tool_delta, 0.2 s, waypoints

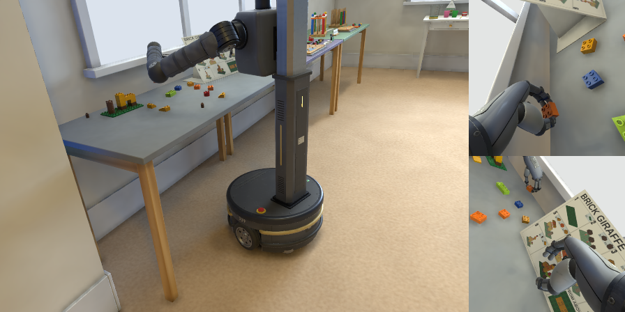R -80 363 2134, 0 100 0, -100 0 2, 46, tips 15 16 124, 23 77 126, 6 77 125, -10 40 66, -21 40 59. L -467 433 1925, -31 95 8, -8 5 -100, 26, tips 15 -26 124, 24 -67 125, 6 -67 125, -10 -41 57, -21 -40 52. Base. Camera 1266, -3 44 90, 100 6 0

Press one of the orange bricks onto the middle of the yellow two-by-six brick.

R500500500500500500500t500500500i500500500m500500500r500500500l500500500 L488543496496496479485t503469488i498518494m499515494r500500500l500500500 B500500500
